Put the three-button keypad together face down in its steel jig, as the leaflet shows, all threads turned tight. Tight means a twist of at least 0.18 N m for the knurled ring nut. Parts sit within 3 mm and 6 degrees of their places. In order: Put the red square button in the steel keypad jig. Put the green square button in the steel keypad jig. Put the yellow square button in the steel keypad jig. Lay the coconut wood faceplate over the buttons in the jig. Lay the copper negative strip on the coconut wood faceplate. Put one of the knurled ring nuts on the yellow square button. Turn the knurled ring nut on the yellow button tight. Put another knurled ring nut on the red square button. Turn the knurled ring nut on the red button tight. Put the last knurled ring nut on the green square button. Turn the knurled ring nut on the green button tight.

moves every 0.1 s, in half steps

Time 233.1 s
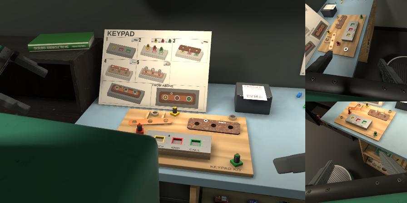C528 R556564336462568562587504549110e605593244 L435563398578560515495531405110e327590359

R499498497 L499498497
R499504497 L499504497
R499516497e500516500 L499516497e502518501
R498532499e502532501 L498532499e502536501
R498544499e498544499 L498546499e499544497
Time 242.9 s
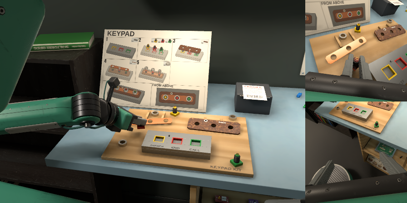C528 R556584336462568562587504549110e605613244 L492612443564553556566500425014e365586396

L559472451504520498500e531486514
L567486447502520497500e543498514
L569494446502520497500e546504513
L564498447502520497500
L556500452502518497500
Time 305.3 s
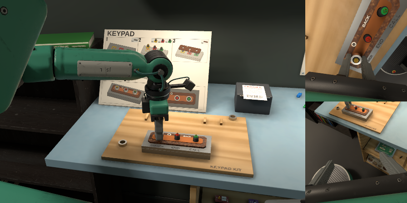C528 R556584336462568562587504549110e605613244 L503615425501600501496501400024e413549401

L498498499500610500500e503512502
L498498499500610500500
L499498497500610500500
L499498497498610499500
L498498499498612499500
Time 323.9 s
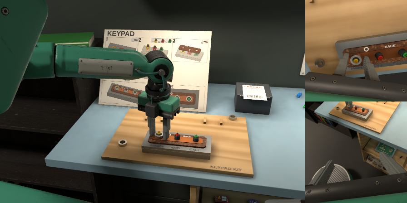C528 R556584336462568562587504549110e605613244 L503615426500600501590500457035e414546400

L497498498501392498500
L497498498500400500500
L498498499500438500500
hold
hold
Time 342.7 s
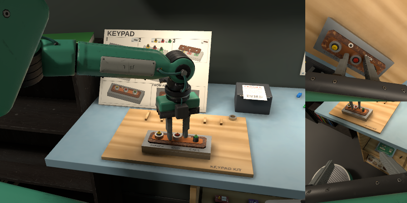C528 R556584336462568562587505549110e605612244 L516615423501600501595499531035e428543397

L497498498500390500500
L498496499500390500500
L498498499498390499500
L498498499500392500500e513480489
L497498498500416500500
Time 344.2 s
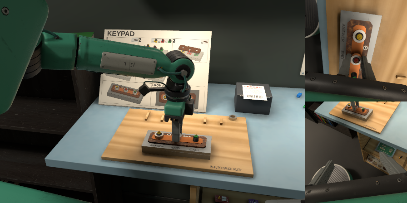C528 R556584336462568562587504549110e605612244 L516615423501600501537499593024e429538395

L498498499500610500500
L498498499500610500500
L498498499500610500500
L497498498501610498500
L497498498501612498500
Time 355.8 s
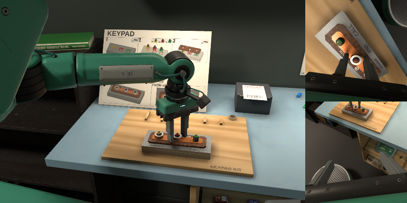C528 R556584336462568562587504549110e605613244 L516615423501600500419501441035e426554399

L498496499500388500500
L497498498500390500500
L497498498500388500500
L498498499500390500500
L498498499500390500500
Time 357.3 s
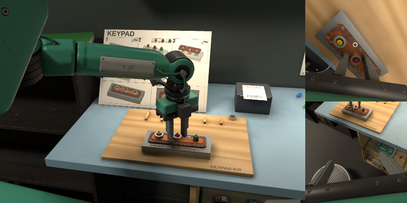C528 R556584336462568562587504549110e605613244 L516615423501600500582499558035e427543397

L498496499500390500500
L497498498500390500500
L497498498500388500500
L497498498500414500500
L498498499500458500500
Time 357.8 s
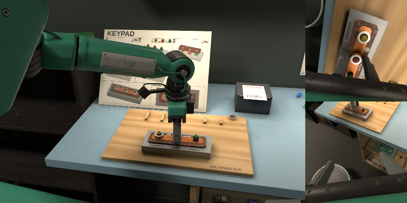C528 R556584336462568562587504549110e605612244 L516615423501600501506499600035e429538395

hold
hold
L497498498500500500465
hold
hold
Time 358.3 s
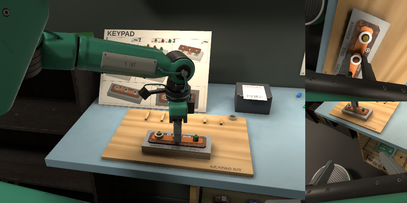C528 R556584336462568562587504549110e605612244 L516615423501600501504499600025e429538394

hold
L498496499500526500500
L498498499500570500500
L498498499500600500500
L497498498500610500500
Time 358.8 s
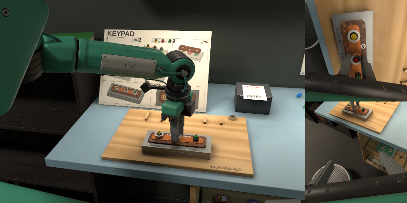C528 R556584336462568562587504549110e605612244 L516615423500600501555499583025e429540395

L497498498500610500500
L498498499500612500500
L498498499500610500500
L497498498499610497500
L497498498499610497500
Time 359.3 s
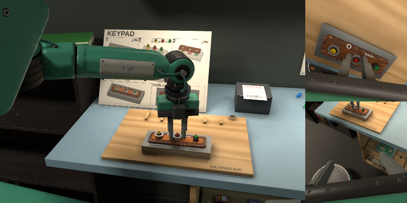C528 R556584336462568562587505549110e605612244 L516615423501600500600499494025e427546397

L498498499500610500500
L498498499502610501500e504510500
L498498499501612498500
L498498499501610498500
L498498499500612500500
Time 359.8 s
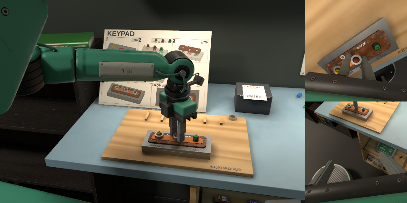C528 R556584336462568562587504549110e605613244 L516615423501600501545500411025e426549398

L498498499500612500500
L498498499500610500500
L498498499501610498500
L497498498501610498500
L497498498500610500500
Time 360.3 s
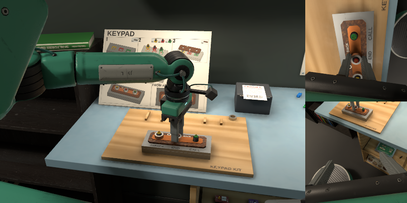C528 R556584336462568562587504549110e605612244 L516615423501600501447501415025e425553399

L498498499500612500500
L498498499500612500500e503506499
L498498499500612500500
L498498499500610500500
L498498499500610500500
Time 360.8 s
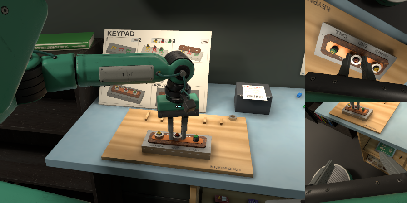C528 R556584336462568562587504549110e605613244 L516615423501600500400501504025e425555400

L498498499500610500500
L498498499500610500500
L498498499501610498500
L497498498501612498500
L497498498500586500500
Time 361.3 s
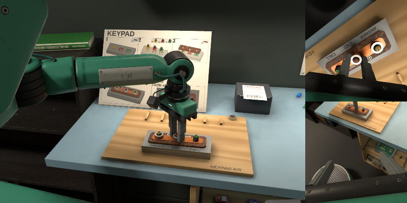C528 R556584336462568562587505549110e605613244 L516615423501600501451500587025e425558400

L498498499500542500500
L498498499500512500500
hold
hold
L498498499500498500510
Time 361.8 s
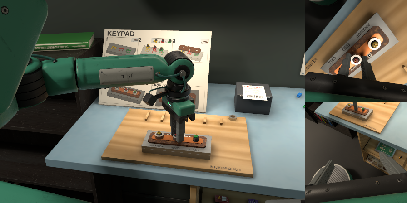C528 R556584336462568562587504549110e605613244 L516615423501600500460500592025e425558400

hold
hold
L497498498
L497498498501476498500
L497498498501434498500
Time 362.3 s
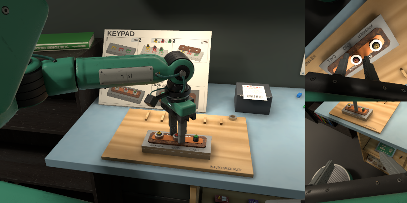C528 R556584336462568562587504549110e605613244 L516615423501600501447500585035e425558400

L497498498500404500500e504490498
L498498499500394500500
L498498499500392500500
L498496499498392499500
L498496499498392499500
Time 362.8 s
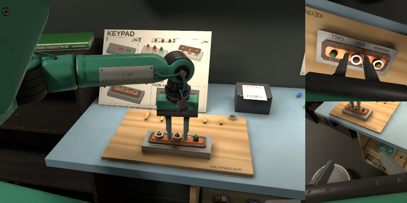C528 R556584336462568562587504549110e605612244 L516615423501600500400501503035e425556400

L497498498500392500500
L497498498500392500500
L497498498500394500500
L498498499500394500500e507490497
L498498499500394500500
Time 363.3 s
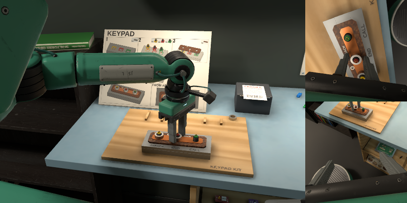C528 R556584336462568562587504549110e605612244 L516615423501600500444501417035e426554399

L498498499500392500500
L497498498500392500500
L497498498501392498500
L497498498500394500500e505486496
L498498499500392500500
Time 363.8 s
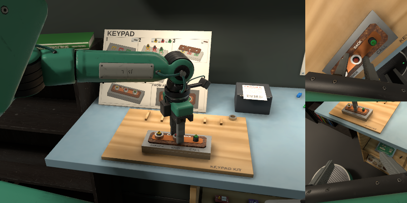C528 R556584336462568562587504549110e605613244 L516615423501600500541500409035e426550399

L500496500500392500500
L498498499500394500500
L497498498500392500500
L497498498500392500500
L498498499500394500500
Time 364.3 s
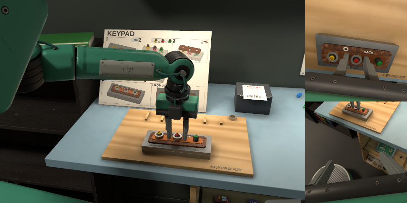C528 R556584336462568562587504549110e605612244 L516615423501600500599499486035e426547398

L498498499500416500500
L497498498500460500500
hold
hold
L498498499500500500465
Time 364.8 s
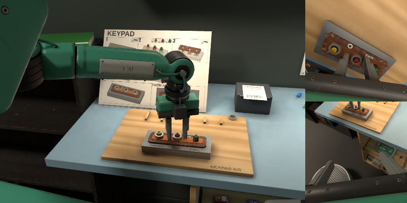C528 R556584336462568562587504549110e605612244 L516615423501600500599499513035e427546398

hold
hold
hold
L497498498501524498500
L498498499501566498500e502506501
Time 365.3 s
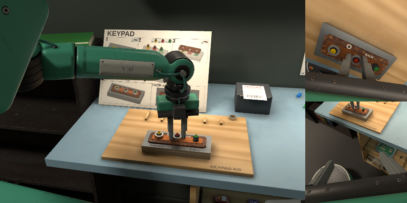C528 R556584336462568562587504549110e605612244 L516615423501600501600499500024e427546398

L497498498500592500500
L497498498500602500500
L497498498500604500500
L497498498500604500500
L497498498500604500500
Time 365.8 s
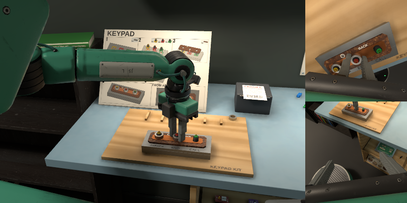C528 R556584336462568562587505549110e605612244 L516615423501600500558500418024e426549398

L497498498500604500500
L497500498500604500500
L497500498500604500500
L497500498500604500500
L497500498500604500500
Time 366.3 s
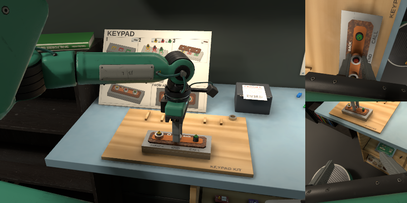C528 R556584336462568562587504549110e605612244 L517615422501600501466501406024e426553399

L497500498500582500500e503504499
L496500500500542500500
hold
hold
L498500499500548500500
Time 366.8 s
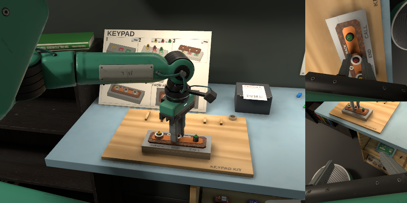C528 R556584336462568562587504549110e605612244 L516615422501600501438501422025e425553399

L498500499500586500500
L498498499500564500500
hold
hold
hold
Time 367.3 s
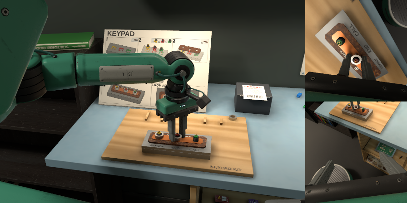C528 R556584336462568562587504549110e605612244 L516615423501600500414501449024e426554399

L498498499500548500500
L498498499500586500500
L498498499501566498500
L498498499501526498500
hold
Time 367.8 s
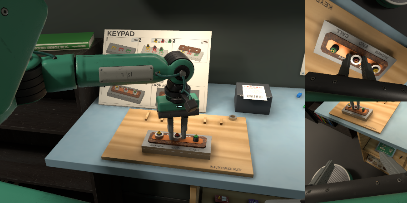C528 R556584336462568562587504549110e605612244 L516615423501600500401501489025e425556400

L497498498500502500500
L497498498500502500510
hold
hold
hold
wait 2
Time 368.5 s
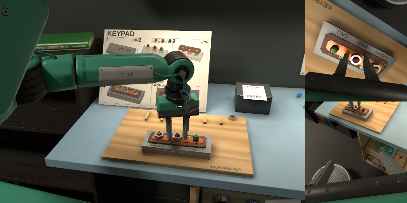C528 R556584336462568562587504549110e605613244 L516615422501600500401501489035e425555400

L502478501
L508458507502492497505
L528452519508466486500
L548462536511440474500
L561476546510428464500
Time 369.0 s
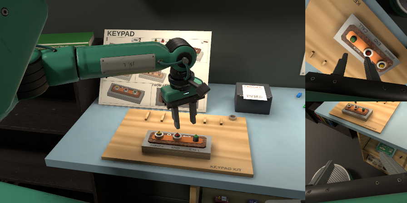C528 R556584336462568562587504549110e605613244 L524606428513599508410515460040e427552399

L568490550507424460500
L568496550504426458500
L570496551499426455500
L570498551495428453500
L570500551490430450500
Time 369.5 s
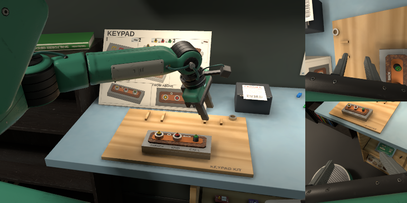C528 R556584336462568562587504549110e605612244 L543605443540588525467539414040e433556397

L568498550488434446500
L567498552484436444500
L569500553481440442500
L566504549478444443500
L560510543477452444500
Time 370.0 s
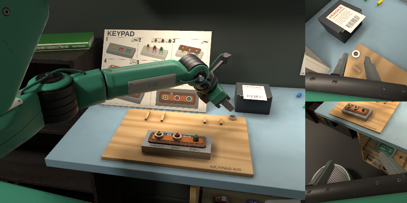C528 R556584336462568562587504549110e605612244 L560606455560570538530524408040e443566394

L549516534479460450500
L531522523484472465500
L514522511490484478500
L502514504497492489500
hold
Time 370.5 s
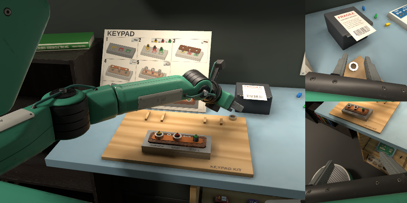C528 R556584336462568562587504549110e605612244 L568611461569557544554500416040e450574390

hold
hold
L497514498
L497530498
L498536496
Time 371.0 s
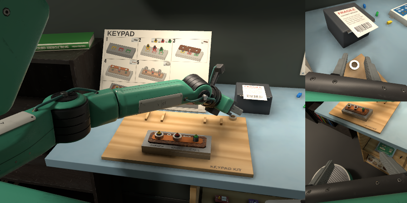C528 R556584336462568562587504549110e605612244 L568615462569557544554501416040e450576390

L498532496
L498522496
L497514498
L495508497
L495504497
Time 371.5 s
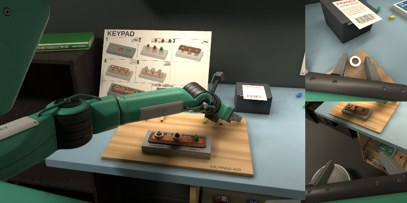C528 R556584336462568562587504549110e605612244 L569621461569557544554501416040e451579389

hold
L498496496499500497460
L498496496
L497498498500500500500
hold
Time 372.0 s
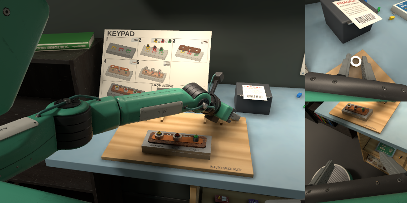C528 R556584336462568562587504549110e605612244 L569621462570557544554500416024e451580389

hold
hold
L495476497
L494452494
L485432486e476454521
L472430472
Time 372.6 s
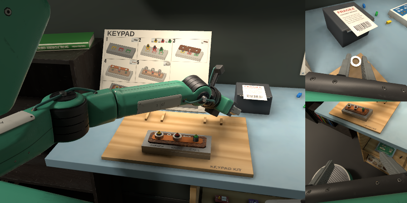C528 R556584336462568562587505549110e605612244 L568613460570557544554500416024e447574391

L453448453499500502500
L440472436
L434488431498500503500
L432496427
L435500426496500502500
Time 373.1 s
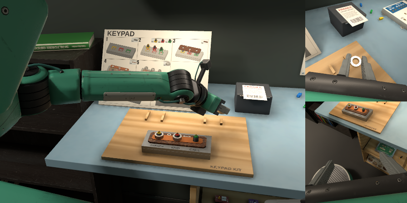C528 R556584336462568562587505549110e605613244 L553605444568558544554501416024e425563400

L434500428
L434500428498502503500
L435500429
L442502437e450496505
L452504448497500501500
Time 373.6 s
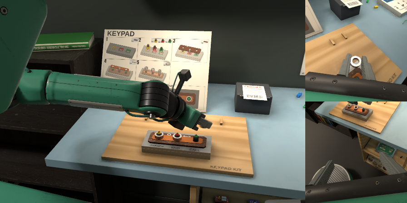C528 R556584336462568562587505549110e605613244 L536606426568560543553500415024e406561403

L465508461
L478510475499500502500
L488506488
hold
hold
